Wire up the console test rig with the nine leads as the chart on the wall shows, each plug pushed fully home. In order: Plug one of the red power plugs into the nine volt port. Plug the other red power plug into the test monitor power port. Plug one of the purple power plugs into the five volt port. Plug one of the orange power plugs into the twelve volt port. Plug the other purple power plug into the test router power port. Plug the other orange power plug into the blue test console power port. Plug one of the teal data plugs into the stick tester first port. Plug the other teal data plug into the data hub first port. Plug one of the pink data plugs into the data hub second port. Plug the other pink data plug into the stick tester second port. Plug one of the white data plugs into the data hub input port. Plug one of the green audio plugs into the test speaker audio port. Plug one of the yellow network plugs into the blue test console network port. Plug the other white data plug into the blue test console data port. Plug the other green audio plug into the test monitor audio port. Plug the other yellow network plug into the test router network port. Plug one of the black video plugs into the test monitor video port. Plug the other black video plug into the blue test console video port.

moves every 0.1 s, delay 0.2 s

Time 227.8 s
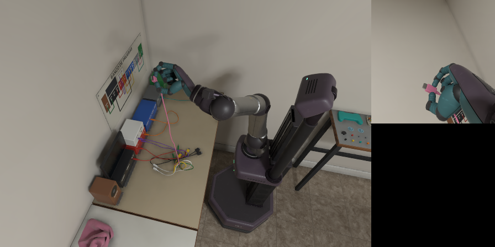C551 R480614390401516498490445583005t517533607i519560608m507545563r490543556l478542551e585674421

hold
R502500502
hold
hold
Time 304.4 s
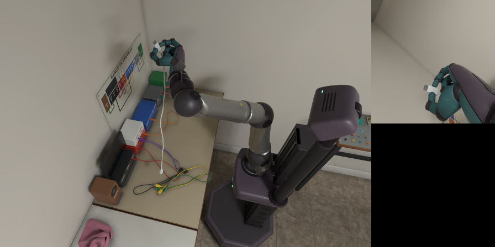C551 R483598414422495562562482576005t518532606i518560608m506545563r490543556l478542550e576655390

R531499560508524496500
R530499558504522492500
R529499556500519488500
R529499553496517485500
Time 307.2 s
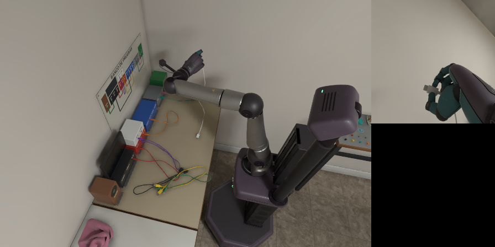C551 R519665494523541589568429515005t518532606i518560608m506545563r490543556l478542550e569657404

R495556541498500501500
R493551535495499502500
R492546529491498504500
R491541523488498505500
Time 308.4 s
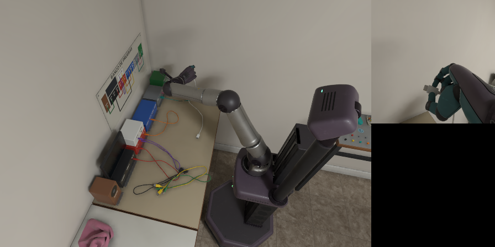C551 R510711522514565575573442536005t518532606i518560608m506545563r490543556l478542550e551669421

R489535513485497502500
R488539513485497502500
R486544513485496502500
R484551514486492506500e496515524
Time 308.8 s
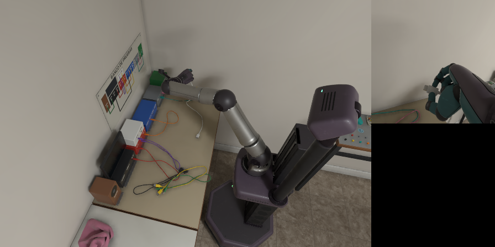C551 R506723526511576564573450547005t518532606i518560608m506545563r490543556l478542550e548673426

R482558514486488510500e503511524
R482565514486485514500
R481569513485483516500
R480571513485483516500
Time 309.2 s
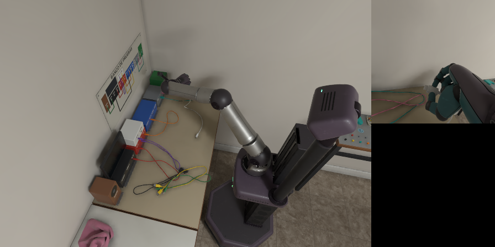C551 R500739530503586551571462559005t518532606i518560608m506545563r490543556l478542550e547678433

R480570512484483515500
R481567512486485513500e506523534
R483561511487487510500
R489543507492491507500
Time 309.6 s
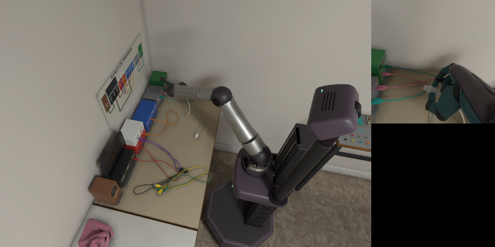C551 R492762534481592534563485576005t518532606i518560608m506545563r490543556l478542550e548682442

hold
R498507500
hold
hold
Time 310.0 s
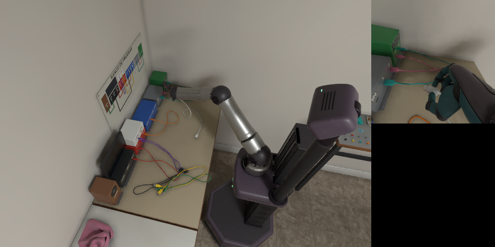C551 R487778536469593521555500584005t518532606i518560608m506545563r490543556l478542550e549689450

Rt501507497
hold
hold
R501499498
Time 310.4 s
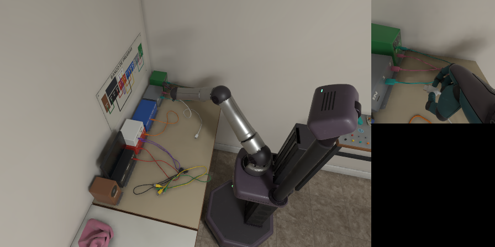C551 R487779536469593520554500584005t518532607i518560608m506545563r490543556l478542550e549689450

hold
hold
R501499498
hold
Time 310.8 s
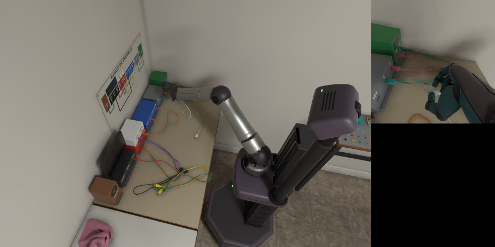C551 R487779536469593520554500584005t518532607i518560608m506545563r490543556l478542550e549689450

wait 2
R499493500
R496489501500499500500
R488499503500495500500
R481515504500491500500
R475532506500485500500
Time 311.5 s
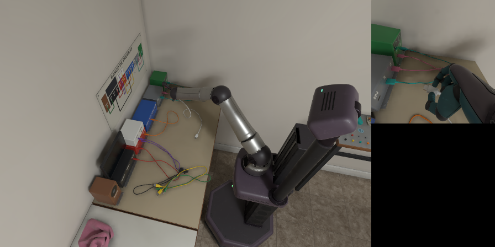C551 R487778536469593520554500584005t518532607i518560608m506545563r490543556l478542550e549688450

R473540506500481500500
R470540507500479501500
R468535508500479501500
R468525508500484501500
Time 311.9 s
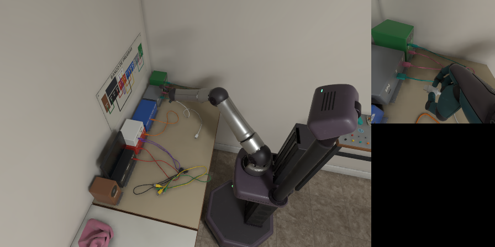C551 R480785537467593516543500590005t518532607i518560608m506545563r490543556l478542550e547695453

R471515507500490501500
R480507504500495501500
hold
hold
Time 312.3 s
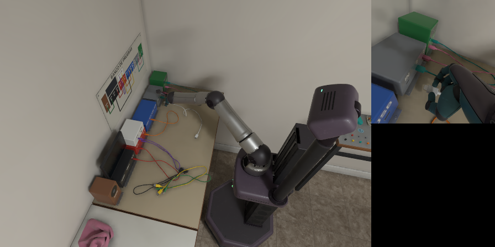C551 R469795540464593509524501597005t518532607i518560608m506545563r490543556l478542550e544706458

R500499500
hold
hold
hold
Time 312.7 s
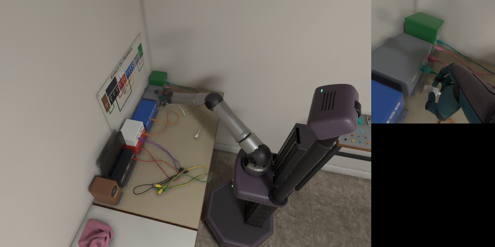C551 R466795540463593508523501597005t518532607i518560608m506545563r490543556l478542550e544708459

R495499500502501499500
R489498502504501498500
R484498502506501497500
R483498503506501497500
R487499502
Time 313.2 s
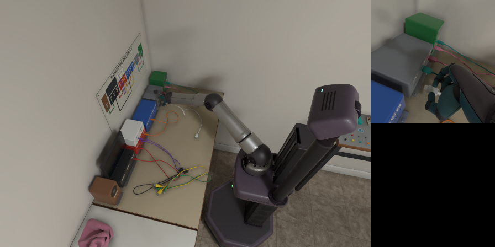C551 R465796541464593509523499597005t518532607i518560608m506545563r490543556l478542550e542710458

R491498501502501499500
R495499500501501500500
R496498499
hold
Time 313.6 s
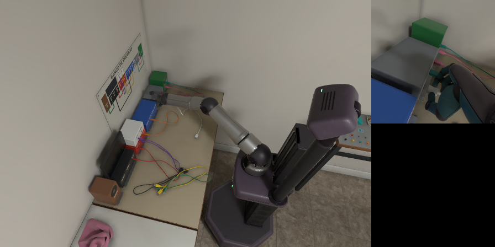C551 R460795542467593514524494597005t518532607i518560608m506545563r490543556l478542550e538715457

hold
hold
hold
Rt502515492i503485491m500500501r500500501l501499501
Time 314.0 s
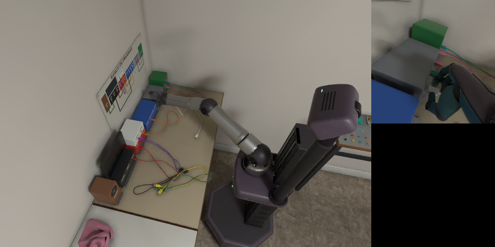C551 R460795542467593515525493597005t518532607i518560608m506545563r490543556l478542550e537716456

Rt503525484i505476483m500500502l501499502
R499500499498501500500t504530478i507472477m500500501l500500501
R498499499496501501500m500500499
R497499499496502501500t504530477i507471476r500500499
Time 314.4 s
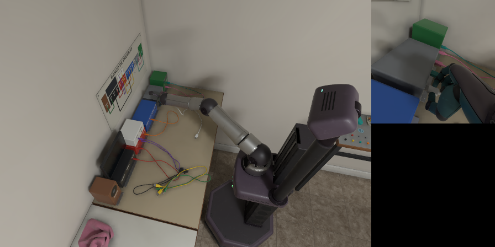C551 R459795542467593515525493597005t518532607i518560608m506545564r490543557l478541552e537716456

R496499499
R496499499499502501500l501500499
R495499498500502500500
R494499498500502500500
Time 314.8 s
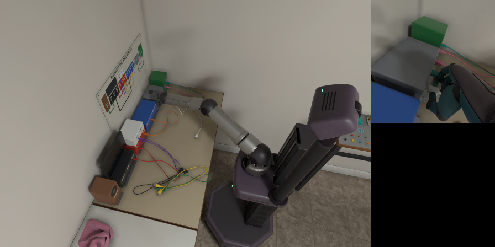C551 R459795542467594512527497596004t517534606i518561609m506545563r490543556l478542551e537718457

R493499498500503500500
R493499498t506528479i508469475
R492499498500502501500
R492499498500502501500
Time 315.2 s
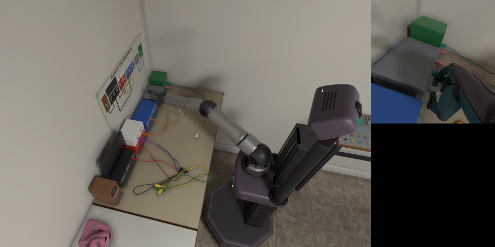C551 R458795542467594513530497595004t516535606i518562609m506545563r490543556l478542551e536720457

R491499498500502501500
R492499498500502500500
R493498498500502500500
hold
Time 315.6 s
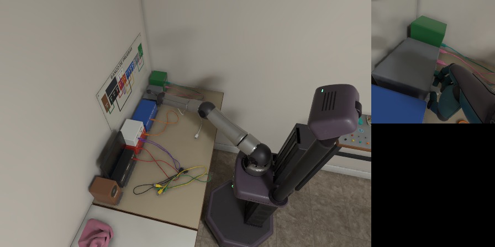C551 R457795542467593514532497595004t515535606i518562609m506545563r490543556l478542551e535722456

hold
hold
hold
R498499499500494501500
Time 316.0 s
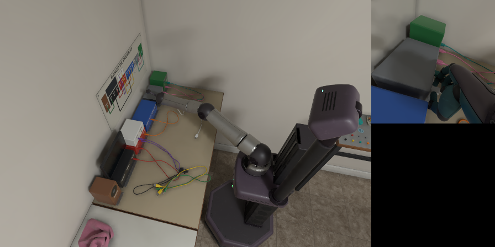C551 R457795542468594515534497594003t515535605i518562609m506545563r490543556l478542551e534725456

R501499500500489501500t506522486i506474482e512485509
R502499500t502508496i502490495
R501499499500493500500t499499500i500501500
Rt499497500i500504500
Rt499495500i499506500
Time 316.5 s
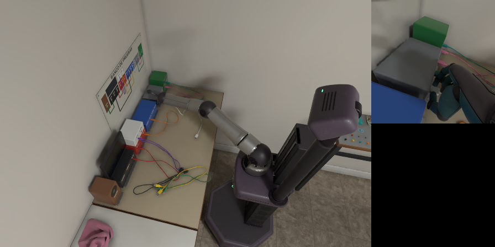C551 R457795542466593512527497596004t516534606i518562609m506545563r490543556l478542551e537721457

hold
Ri500501500m500500501r500500501l500500501
Rt501499500m500499505r500499502l500498504
R503497499t502499500i500499499m500498507r500498506l501497504
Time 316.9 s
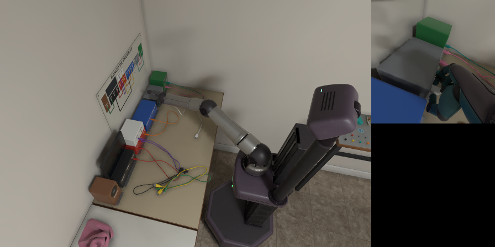C551 R456795542466593511524497597011t515530606i517567609m506545563r490543556l478542551e537720458

R510488497t502499501i500499499m500499507r500499504l500499504
R519477495m500500506l500500503
R532468492r500500502l500500502
R543464489t500494500i499506500l501500502
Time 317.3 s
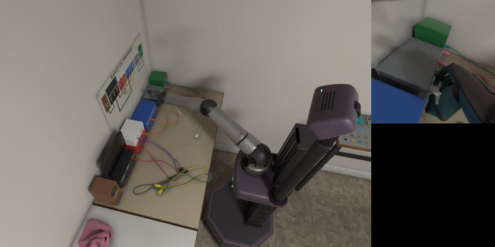C551 R457795542466594511524497597011t516528606i517566608m506543570r490541561l478539555e538719458

R552464487t499486503i498514502r500500502
R557465486t498487503m500500501r500500502l501500502e537439488
R558466485i499508502r500500502e539444486
R558468485e539449484
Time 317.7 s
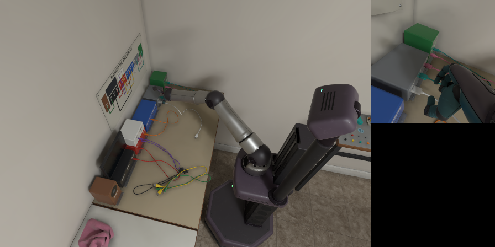C551 R469784539466593512525497597021t517522607i516573609m506543573r490541563l479539558e546700456

R553470486t500499500r500499501l500500501e535456483
R546474487r500499501e530465484
R531482491
R517491495
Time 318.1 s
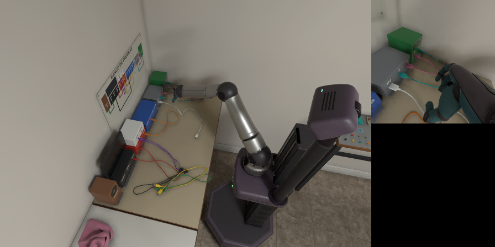C551 R487774535466593512525497597033t515514610i515580611m506543574r490541565l479539559e558682451

hold
hold
hold
hold
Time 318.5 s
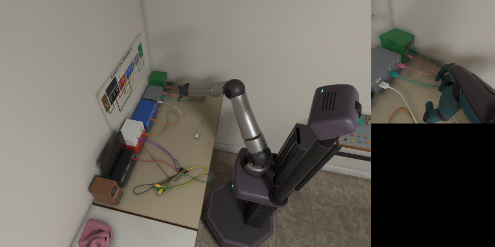C551 R495770533466593511525497597033t515514609i515580611m506543574r490540566l479539560e563677448

B504498500
B516494500
B531489500
B543485500
B546483500
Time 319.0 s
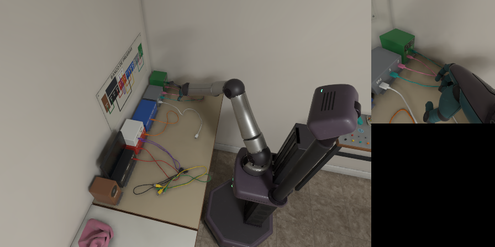C551 R494769534466593512525497597033t515514609i515580611m506543574r490540566l479539560e561677449

B541485500
B527490500
hold
hold
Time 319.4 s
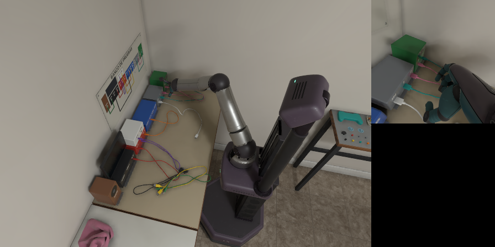C551 R476770545467594511525497597033t515514609i515580611m506543574r490540566l479539560e545677459

hold
hold
hold
hold
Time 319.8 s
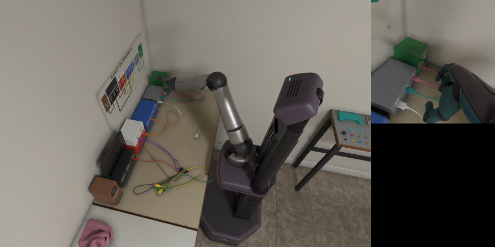C551 R476769546466593512525497597033t515514609i515580611m506543574r490540566l479539560e544676461

hold
hold
R501500483
R502502467
R502503446
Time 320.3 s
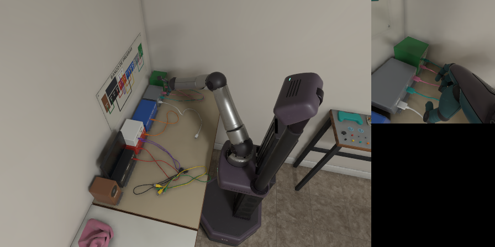C551 R475770546466593511525497597033t515514609i515580611m506543574r490540566l479539560e543677461

R503504435e497477462
R503504428e499477460
R504505426
R504505424
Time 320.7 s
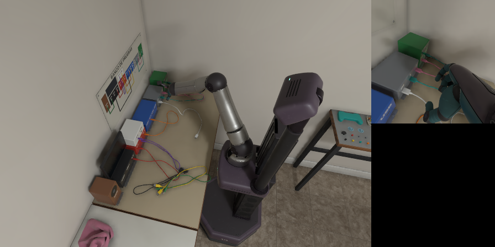C551 R475771533466593511524497597033t515514609i515580611m506543574r490540566l479539560e542671452

R504505424
R504505424
R504505425e505488470
R504506425e506490474
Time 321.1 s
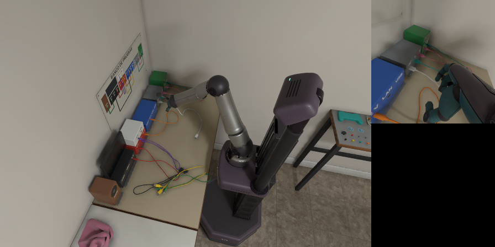C551 R476772509466593512525497597033t515514609i515580611m506543574r490540566l479539560e542665439

R504506425
R504506425
R503505426500499500500
R503505428499495500500
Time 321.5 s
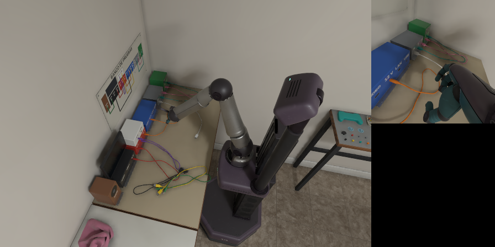C551 R478774484466593512525497597033t515514609i515580611m506543574r490540566l479539560e544661429

R503505432499490500500
R504505436499483500500
R504505439500478500500
R503505441500475500500
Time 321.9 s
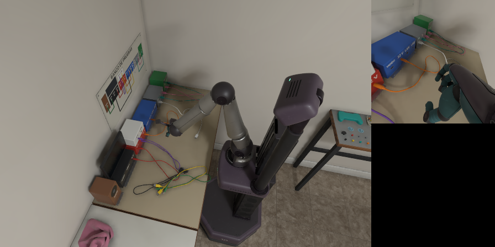C551 R478776461465593510521497598033t515514609i515580611m506543574r490540566l479539560e545659422

R503504441499474500500
R503504441499474500500
R503504442499474500500
R503504442499473501500
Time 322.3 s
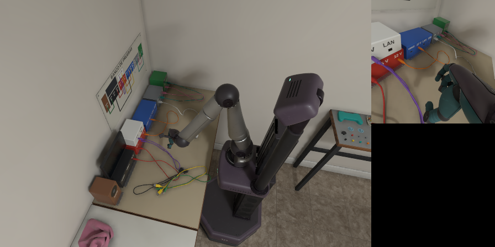C551 R479778441464593501495497600033t515514609i515580611m506543574r490540566l479539560e549657417

R503504442499473501500
R503504442499474501500e502499496
R503504441499474500500
R503504441499474500500
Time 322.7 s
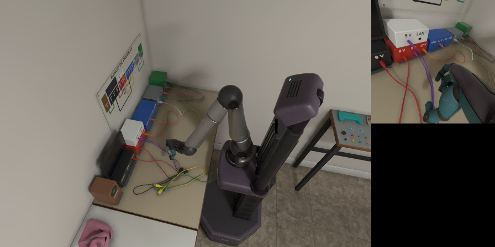C551 R480779422465593490466497594033t515514609i515580611m506543574r490540566l479539560e551656414

R502504441499474500500
R502504442499474500500
R502505442499473500500e486505501
R502508443499473501500e478508506
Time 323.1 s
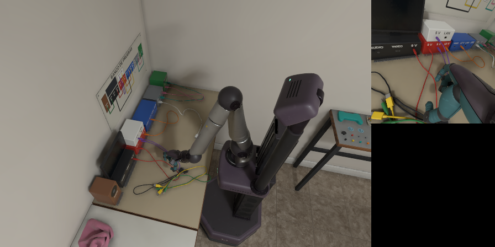C551 R481780405468593481444498583033t515514609i515580611m506543574r490540566l479539560e550656412

R502512445499474501500e469513511
R502520455499478500500e453523522
R502526467499482500500e445531529
R501522482e456527526
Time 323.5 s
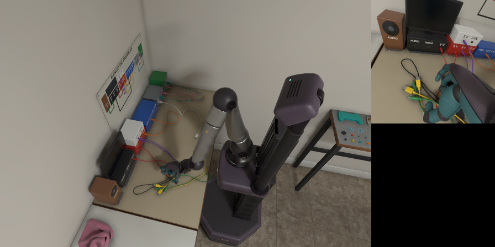C551 R482783383476593472420498560033t515514609i515580611m506543574r490540566l479539560e544659413

hold
R501504497499498501500
hold
hold
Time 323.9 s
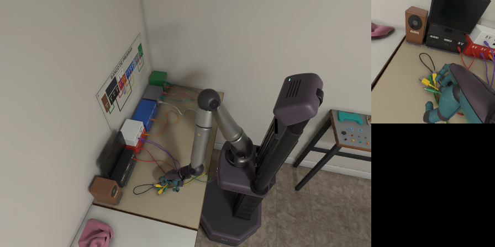C551 R482790374481593468412498547033t515514609i515580611m506543574r490540566l479539560e530667420

hold
R500511500e480515510
R500523500e464531517
R499530499e455541521
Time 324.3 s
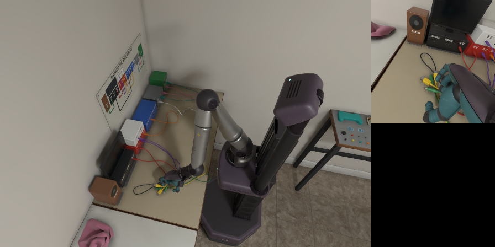C551 R482791374481593468411498546033t515514609i515580611m506543574r490540566l479539560e529667421

R500529499e461540518
R506519497e472531513
R511511495e481523509
R516506494e484519507
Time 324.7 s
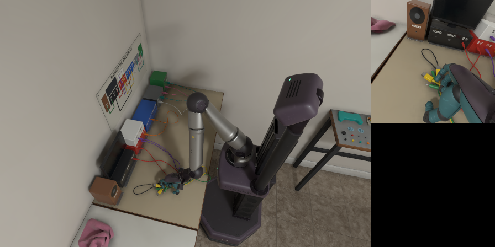C551 R482798374481593468411498546033t515514609i515580611m506543574r490540566l479539560e518678426

R517506492e484520505
R518505492e485520504
R517502492t501505497e488517504
R513494495t502511497e495511510
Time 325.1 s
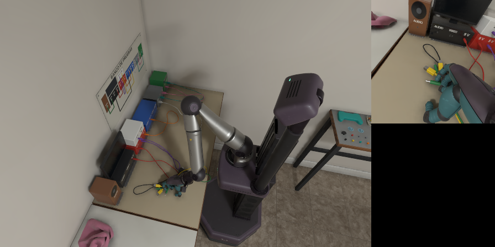C551 R485802372481593468411498546033t515514609i515581611m506543574r490540566l479539560e512685429

R508488498t502511498e501505518
R502487503500498500500t501511499e507502525
R498490507500495499500t500504499i500496499e510501529
R496494509500493499500t500506497i502485496m500500498r500500498l500500498e511502531
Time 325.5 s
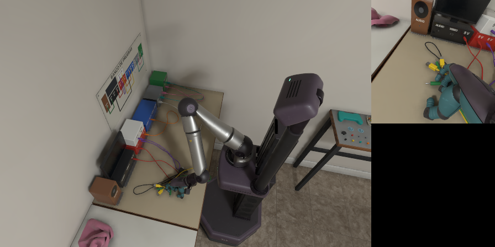C551 R490801370481593468411498546024t517523607i515581611m506543574r490540566l479539560e509689431

R495496510499492500500t500501500i501490497m500501500r500500501l501500500e512502531
R496497511499492500500t500501501i501493499r500500501e513503530
R496497511499492500500t500496501i501495500m500500501l500500501e514503530
R496496511500492500500t500498500e515503529
